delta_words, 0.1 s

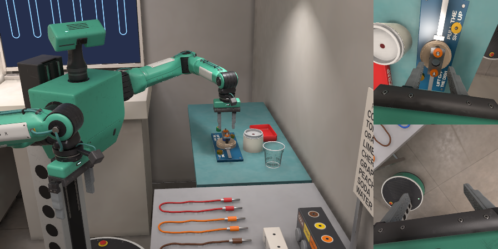R -286 557 878, 0 100 0, -38 0 -92, 110. L 156 707 1687, 0 100 0, -100 0 -2, 48. Base. Camera 812, -1 38 92, 100 2 0

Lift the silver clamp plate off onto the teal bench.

R right 0 tipaway 0 L down 13 tipaway 0 close 6 B500500500
